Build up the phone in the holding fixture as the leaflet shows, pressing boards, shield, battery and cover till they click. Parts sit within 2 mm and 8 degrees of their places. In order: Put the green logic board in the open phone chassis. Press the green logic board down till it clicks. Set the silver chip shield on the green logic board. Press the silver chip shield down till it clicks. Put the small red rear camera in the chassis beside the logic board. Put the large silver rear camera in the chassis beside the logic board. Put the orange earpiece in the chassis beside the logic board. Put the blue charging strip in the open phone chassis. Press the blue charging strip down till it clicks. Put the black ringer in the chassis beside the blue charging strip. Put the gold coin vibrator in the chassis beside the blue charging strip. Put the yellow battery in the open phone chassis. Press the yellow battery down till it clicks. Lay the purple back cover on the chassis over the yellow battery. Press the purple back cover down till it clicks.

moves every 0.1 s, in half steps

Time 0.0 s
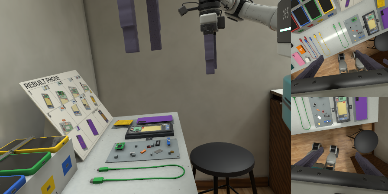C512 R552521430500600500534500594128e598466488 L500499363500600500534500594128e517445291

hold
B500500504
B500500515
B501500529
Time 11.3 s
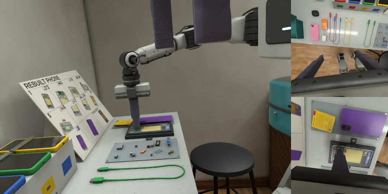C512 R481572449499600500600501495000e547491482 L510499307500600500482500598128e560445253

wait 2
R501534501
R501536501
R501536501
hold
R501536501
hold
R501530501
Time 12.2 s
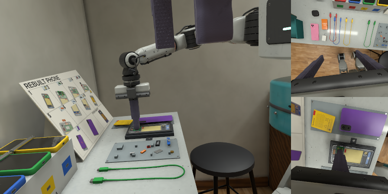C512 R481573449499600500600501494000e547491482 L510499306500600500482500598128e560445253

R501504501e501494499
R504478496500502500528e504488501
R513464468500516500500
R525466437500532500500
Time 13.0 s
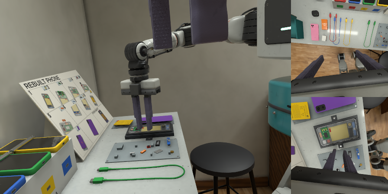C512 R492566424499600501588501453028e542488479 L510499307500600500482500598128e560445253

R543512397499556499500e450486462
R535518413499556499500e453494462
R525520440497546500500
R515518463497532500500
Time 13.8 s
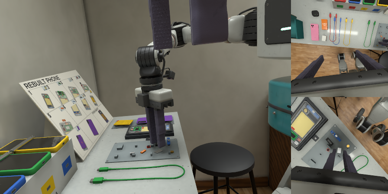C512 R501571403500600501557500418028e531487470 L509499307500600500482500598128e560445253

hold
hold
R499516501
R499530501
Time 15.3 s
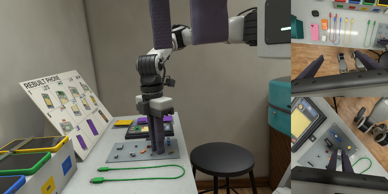C512 R500577403500600500558500418016e530489469 L510499307500600500482500598128e560445253

hold
hold
R499502501500500500496
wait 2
R501486501
R500470506500496500500
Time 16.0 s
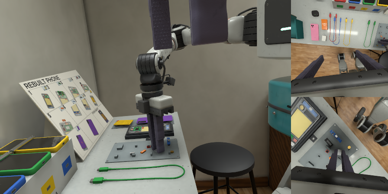C512 R500575403500600500558500418016e530489470 L509499307500600500482500598128e560445253

R490462527500482500500
R476462553500468500500
R465470581500456500500
R456478601500448500500
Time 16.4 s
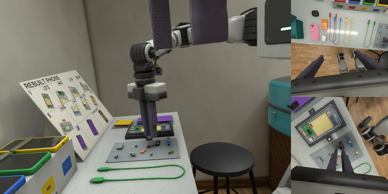C512 R496568414500600500574500433016e537488476 L509499307500600500482500598128e560445253

R453488610501444499500
R453498610503444500500
R457508600501444501500
R465512587501444501500e515500507
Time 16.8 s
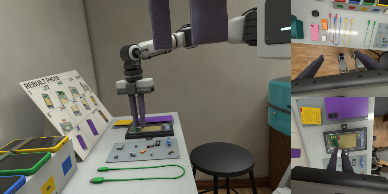C512 R485567440500600499597499474016e546489481 L509499307500600500482500598128e560445253

R473514562501454501500
R484514538501468501500 L500500500
R493510518501484501500
R497502506500494500500
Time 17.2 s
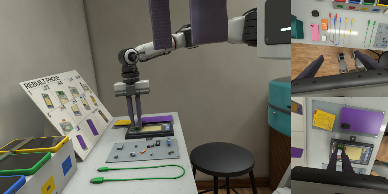C512 R481570447500600500600500494016e547489482 L509499307500600500482500598128e560445253

hold
R500500497
hold
hold
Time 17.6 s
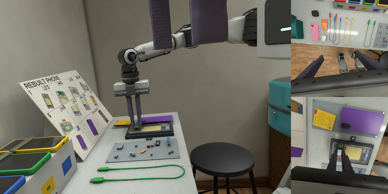C512 R481570447500600500600500495016e547489482 L509499307500600500482500598128e560445253

R500508500
R500516500
R500514500
R500510500500500500510
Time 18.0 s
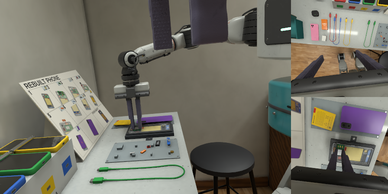C512 R481572447500600500600500495016e546490482 L509499307500600500482500598128e560445253

R500504500501500501504
hold
R500500500500500500500
hold
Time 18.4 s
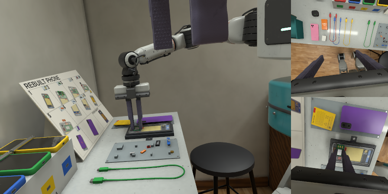C512 R481572447500600500600500495020e546490482 L510499307500600500482500598128e560445253

hold
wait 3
R500492500
R500486500
R500490500
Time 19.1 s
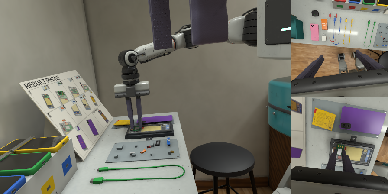C512 R481571447500600500600500495020e547490482 L510499307500600500482500598128e560445253

R500496500
hold
R500500500500500500480
hold
hold
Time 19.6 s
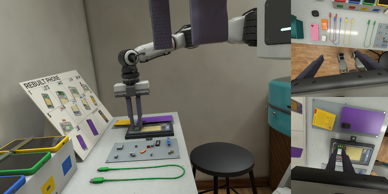C512 R481570447500600500600500495016e547490482 L509499307500600500482500598128e560445253

hold
hold
hold
R500502500
R500508500
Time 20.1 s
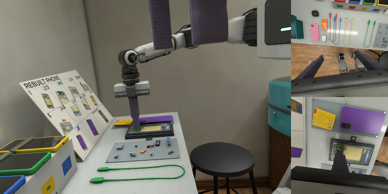C512 R481571447500600500600500495000e547490482 L509499307500600500482500598128e560445253

R499514501
R500516503
R500518500
R501526501
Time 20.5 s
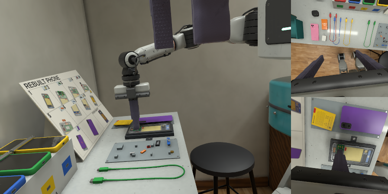C512 R481572447499600500600501495000e546490482 L510499307500600500482500598128e560445253

R501528501
hold
hold
R501500501
R501476499499496499518
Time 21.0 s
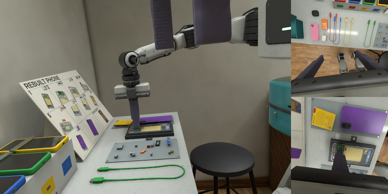C512 R481572447500600500600500495000e546490482 L510499307500600500482500598128e560445253

R505466482500476500500
R511470462500450500500
R514484448500430500500
R515492438500420500500e485488490
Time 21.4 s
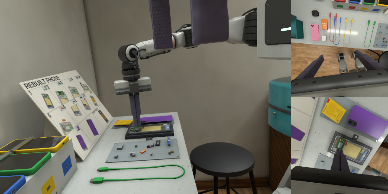C512 R483566440500600500596500529012e546489481 L509499307500600500482500598128e560445253

R520496431500416500500
R518498430500416500500
R520504431500416500500
R518508432499416499500
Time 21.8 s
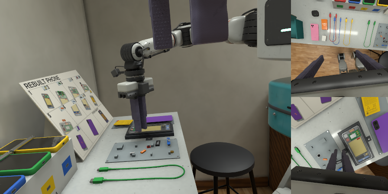C512 R488566425499600500559500581018e540488478 L509499307500600500482500598128e560446253

R517514439499416499500
R514516451500418500500e472494477
R509514466500434500500
R505512479500454500500
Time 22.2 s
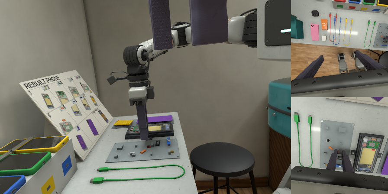C512 R490569414500600500504500600018e534487473 L509499307500600500482500598128e560446253

R503510492500474500500
hold
hold
hold
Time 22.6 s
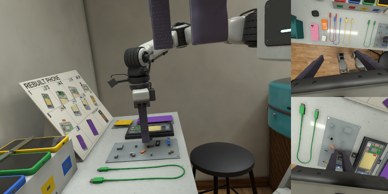C512 R491570413500600500492500600018e534487473 L510499307500600500482500598128e560446253

R500514500499496499500
R500528500499492499500
R500526500
R499518501
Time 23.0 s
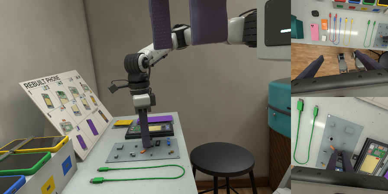C512 R491575413500600500489500599018e533489472 L509499307500600500482500598128e560446253

R499510501
R500506500
hold
hold
R500500500500500500491
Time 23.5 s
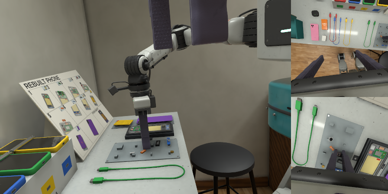C512 R491576413500600500489500599018e533489472 L509499307500600500482500598128e560446253

hold
hold
hold
hold
hold
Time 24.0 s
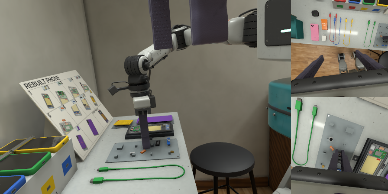C512 R491576413500600500489500599011e533489472 L509499307500600500482500598128e560446253

R500486500
R499470504
R491462525501504501500
R481462549500508500500
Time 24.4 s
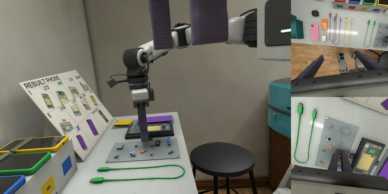C512 R489570417500600500491500600011e535488474 L510499307500600500482500598128e560446253

R473474567500510500500
R470486579500512500500
R470498582500514500500
R472506577500514500500e517500512
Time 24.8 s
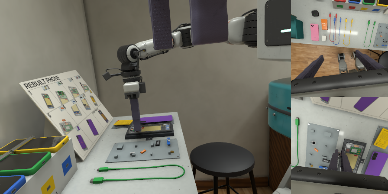C512 R483567434500600499501501600011e541489479 L510499307500600500482500598128e560446253

R478512558503510500500
R487514535501508501500
R494510517
hold
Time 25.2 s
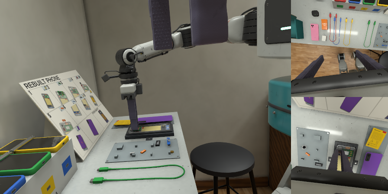C512 R480569441500600499506501600011e543489480 L509499307500600500482500598128e560445253

R500500500
hold
hold
R500506500
R500510500
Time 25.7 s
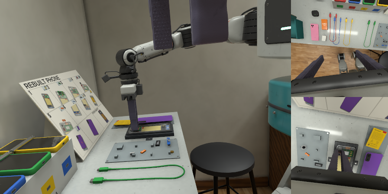C512 R480570441500600500505500600011e543489480 L510499307500600500482500598128e560445253

R500510500
R500508500501500499504
hold
hold
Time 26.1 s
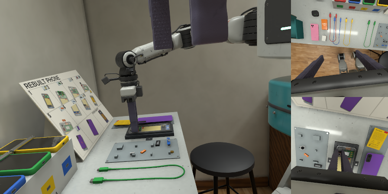C512 R480572440500600500505500600014e542489479 L509499307500600500482500598128e560445253

hold
hold
hold
R500486500
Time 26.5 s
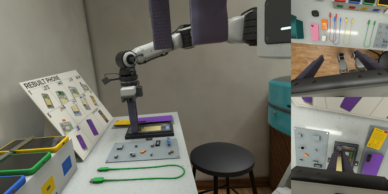C512 R480571441500600500505500600015e543489479 L509499307500600500482500598128e560445253

R501474496499504499508
R499472476497526489500
R498478452495550477500
R498486429489570469500
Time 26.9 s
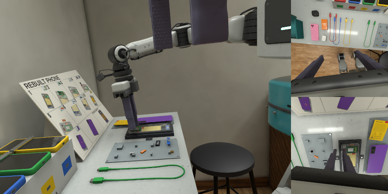C512 R480566433511599496532501595023e538488476 L509499307500600500482500598128e560445253

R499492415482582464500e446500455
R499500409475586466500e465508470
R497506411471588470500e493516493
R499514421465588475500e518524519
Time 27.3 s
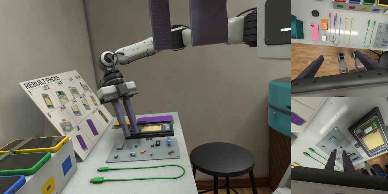C512 R480566413523591464583500555023e530490470 L509499307500600500482500598128e560446253

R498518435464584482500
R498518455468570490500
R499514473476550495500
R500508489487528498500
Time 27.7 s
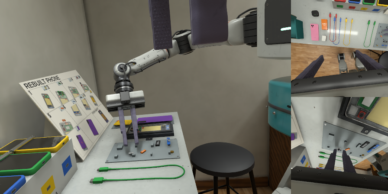C512 R480570405509580440599500514023e539494477 L509499307500600500482500598128e560445253

hold
hold
hold
R500488500
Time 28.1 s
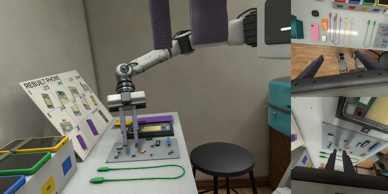C512 R480570405506579438600500510023e540495478 L509499307500600500482500598128e560445253

R500476500503502500504
R490480501517516500500
R479490501531532501500
R469500499542544498500
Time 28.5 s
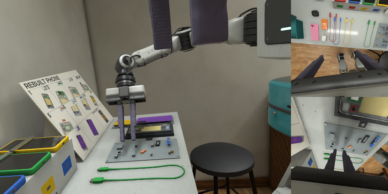C512 R477566405499586448600500497023e541492478 L510499307500600500482500598128e560445253

R465508501551552492500e450460460
R466514502553556485500
R474516502550554482500
R484514501540544484500
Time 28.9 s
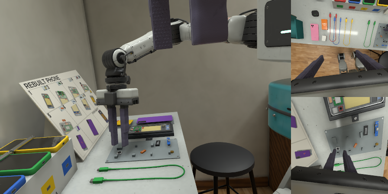C512 R470569405495599490589500455027e527484465 L509499307500600500482500598128e560446254

R493510501529532486500
R499506501514518492500
hold
hold
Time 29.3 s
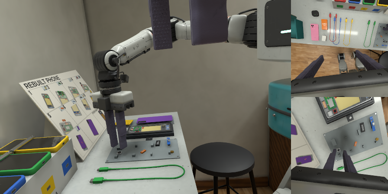C512 R470570405500600500584500445027e520482457 L509499307500600500482500598128e560446254

hold
R499504501500484500500
R497508503500468500500
R497510503500464500500
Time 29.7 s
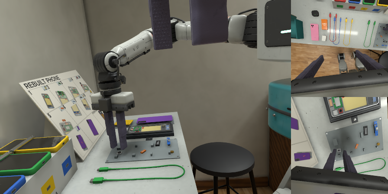C512 R469571406500600500591500459027e520483457 L509499307500600500482500598128e560446253

R497512503500464500500
R499514501500466500500
R499514501500472500500
R500514500500484500500
